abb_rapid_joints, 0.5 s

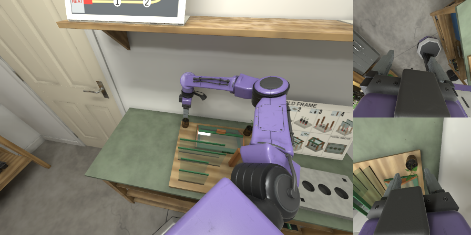R joints 121 63 45 86 -48 -90 -1, 530 -435 156, 0 0 -100, 68 -73 0, 64. L joints 170 79 38 103 -11 -148 82, 401 441 380, 0 0 -100, 0 -100 0, 94. Torso joints 828. Base. Head -37 46. Camera 115 -48 685, 56 -42 -72, -60 -80 0
T_ROB_R: MoveAbsJ [121.4,63.1,45.2,86.2,-48.5,-89.6,-1.0], vmax, fine, tool0;
T_ROB_R: g_MoveTo 64.0;
T_ROB_L: MoveAbsJ [169.5,79.1,37.6,103.4,-11.5,-148.4,82.2], vmax, fine, tool0;
T_ROB_L: g_MoveTo 94.0;
Set_torso [827.7];
Set_base [0.0,0.0,0.0];
Set_head [-36.9,45.8];

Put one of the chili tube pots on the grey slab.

T_ROB_R: MoveAbsJ [117.9,62.3,44.7,85.7,-50.8,-84.5,-2.6], vmax, fine, tool0;
T_ROB_L: MoveAbsJ [169.4,79.0,37.6,103.4,-11.5,-148.3,82.1], vmax, fine, tool0;
